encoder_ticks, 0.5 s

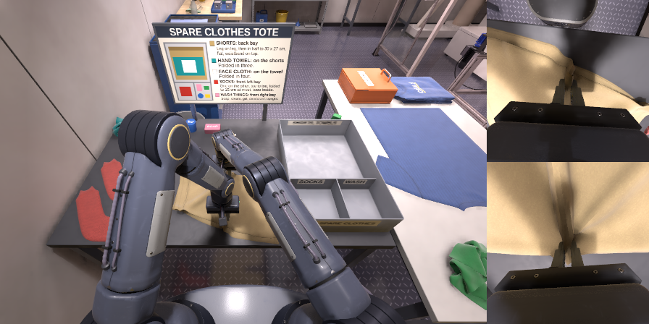R joints -27 92 -21 29 3 69 25, 626 72 27, 0 0 -100, 0 100 0, 10. L joints -25 58 -13 105 -18 25 35, 432 71 28, 0 0 -100, -1 100 0, 11. Torso joints 573. Base. Head 0 49. Camera 53 1 784, 66 0 -75, 0 -100 0
1736,3094,1812,2374,2082,2828,2332,10,1761,2709,1897,3237,1838,2336,2449,11,573,0,0,2048,2048,2602

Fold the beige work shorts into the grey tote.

1716,3032,1813,2405,2078,2862,2331,5,1740,2624,1905,3251,1847,2412,2441,6,573,0,0,2048,2049,2601
